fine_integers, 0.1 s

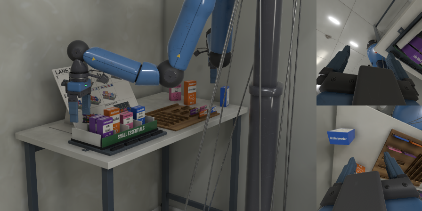R 164 -571 145, -3 2 -100, -11 99 2, 72. L 495 328 175, 0 0 -100, 0 -100 0, 94. Base. Camera -195 1865 640, 25 -94 -25, -97 -26 0
16410,-57057,14493,1655,-31056,-283,7207,49458,32784,17536,-31413,-2,-46,9400,0,0,0

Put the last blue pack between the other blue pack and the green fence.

13257,-62108,13766,-527,-31256,47,7207,49452,32777,17543,-31403,-2,-49,9400,-3,1,-1
